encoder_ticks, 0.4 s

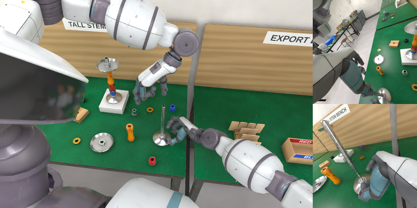R joints 75 53 -86 103 103 -16 17, 615 -44 44, -29 71 -64, 93 36 -1, 30, tips 23 23 134, 24 93 136, 9 54 93. L joints 128 19 -111 98 123 -103 -146, 585 25 294, 2 0 -100, 76 -65 1, 62, tips 21 -1 153, 22 -113 154, 8 -54 93. Torso joints 483. Base. Camera 55 -215 865, 64 26 -73, 39 -92 1
2902,2650,1068,3222,3215,1865,2240,30,23,23,134,24,93,136,9,54,93,3508,2260,784,3165,3442,872,388,62,21,-1,153,22,-113,154,8,-54,93,483,0,0,2048

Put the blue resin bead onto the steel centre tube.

3002,2626,1028,3183,3086,1792,2334,27,24,27,136,24,90,135,9,54,91,3543,2442,775,3251,3563,963,670,40,22,-17,145,24,-96,141,8,-54,93,482,0,0,2048
